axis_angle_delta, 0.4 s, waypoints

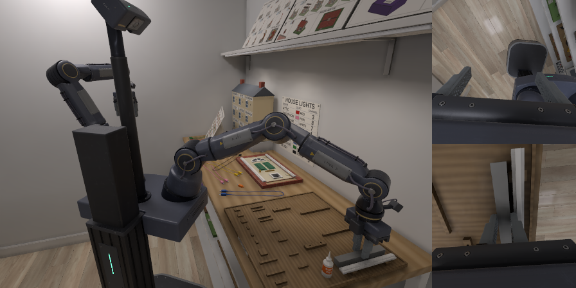R -18 -790 927, 0 0 -100, -82 -58 0, 21. L 321 309 1231, 0 0 -100, 0 -100 0, 110. Base. Camera -693 -589 1471, 89 34 -32, 34 -94 -3

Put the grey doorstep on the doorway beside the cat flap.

right position: 1.1 0.8 3.0; rotation: 0.22 0.14 0.96 0.5; gripper: 0.0
left position: 0.0 0.1 0.0; rotation: -0.94 -0.25 0.24 0.1
base: 0.0 0.0 0.0
